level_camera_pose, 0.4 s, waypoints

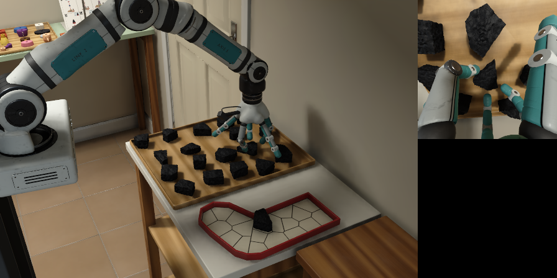R 110 809 1288, 0 100 0, 57 0 82, 57, tips 0 -37 146, 113 -37 129, 22 29 147, -22 30 146, -113 -37 129. Base. Camera 849, -2 52 85, 100 3 0
R528702572500600500557500582057t500500500i500500500m500500500r500500500l500500500 B500500500

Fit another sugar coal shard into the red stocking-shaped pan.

R528705572500600501556499583044t500507500m495494500r504494500l502501502
